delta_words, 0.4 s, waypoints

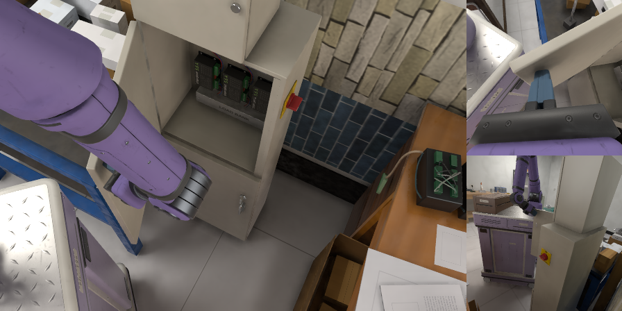R -178 681 330, -67 58 46, 49 -11 86, 0. Camera 1726, 4 88 47, 100 -5 0

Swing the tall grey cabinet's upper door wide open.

R left 46 up 1 away 5 cw 2
